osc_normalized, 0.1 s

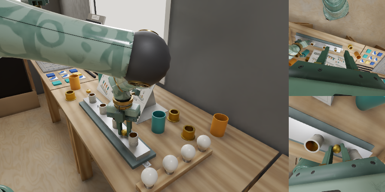R 375 -369 846, 1 -1 -100, 11 -99 1, 24. L 369 -56 1194, 0 0 -100, 45 89 0, 48. Base. Camera -106 -637 1298, 82 33 -48, 38 -92 2

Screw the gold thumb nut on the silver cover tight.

[-0.002, 0.005, 0.000, 0.001, -0.004, -0.337, 1.00, 0.000, 0.000, 0.000, 0.000, 0.000, 0.000, 0.13, 0.000, 0.000, 0.000]
